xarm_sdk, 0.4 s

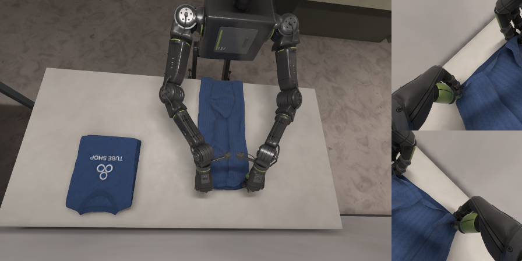R 705 -106 846, 6 0 -100, 99 15 6, 0, tips 15 38 126, 22 53 126, 4 53 128, -13 47 122, -28 49 109. L 701 93 844, 5 0 -100, -99 14 -5, 0, tips 14 -39 125, 21 -53 126, 4 -53 126, -13 -47 122, -27 -49 110. Base. Camera 728 -237 1740, -31 9 -95, 0 100 10
right.set_servo_cartesian([705.0, -105.6, 846.0, 176.3, 0.3, 98.3])
right.set_gripper_position(0)
right.move_thumb(14.6, 38.1, 125.9)
right.move_index(22.3, 52.8, 126.3)
right.move_middle(4.1, 53.0, 127.7)
right.move_ring(-12.7, 47.2, 121.8)
right.move_little(-27.9, 49.4, 109.4)
left.set_servo_cartesian([700.8, 92.7, 844.5, -177.3, 0.2, -98.2])
left.set_gripper_position(0)
left.move_thumb(14.4, -39.0, 125.0)
left.move_index(21.4, -53.1, 126.0)
left.move_middle(3.5, -52.9, 125.6)
left.move_ring(-12.7, -47.3, 122.0)
left.move_little(-27.3, -48.8, 109.5)
base.move(0.0, 0.0, 0.0)

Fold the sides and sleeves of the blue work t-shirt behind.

right.set_servo_cartesian([701.7, -105.8, 867.0, 173.7, 0.2, 98.3])
right.move_thumb(16.2, 59.3, 118.3)
right.move_index(20.5, 42.2, 122.3)
right.move_middle(4.6, 45.2, 124.0)
right.move_ring(-12.7, 47.3, 121.7)
right.move_little(-27.8, 49.5, 109.4)
left.set_servo_cartesian([698.4, 92.6, 863.3, -174.7, 0.0, -98.2])
left.move_thumb(16.6, -56.3, 118.2)
left.move_index(20.3, -43.2, 122.3)
left.move_middle(4.1, -47.8, 123.5)
left.move_ring(-12.6, -47.2, 122.0)
left.move_little(-27.1, -49.2, 109.5)
